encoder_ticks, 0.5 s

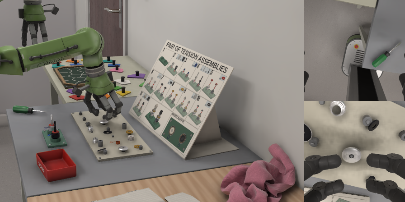R joints -10 6 19 75 151 105 42, 556 -95 34, 21 11 -97, -44 90 0, 28, tips 18 -22 130, 18 22 131, -18 22 131, -18 -22 131. L joints 0 -51 88 80 110 159 -148, 370 198 201, -1 0 -100, 20 -98 0, 126, tips 18 74 147, 18 -74 147, -18 -74 147, -18 74 147. Torso joints 802. Base. Camera 261 -1535 587, 28 90 -32, 96 -29 2
1933,2115,2264,2902,3765,3241,2521,28,18,-22,130,18,22,131,-18,22,131,-18,-22,131,2048,1467,3048,2954,3303,3856,366,126,18,74,147,18,-74,147,-18,-74,147,-18,74,147,802,0,0,2048

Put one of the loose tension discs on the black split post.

1930,2140,2248,2875,3773,3210,2540,28,18,-22,131,18,23,131,-18,23,131,-18,-22,131,2048,1467,3049,2953,3303,3856,365,126,18,74,147,18,-74,147,-18,-74,147,-18,74,147,802,0,0,2048
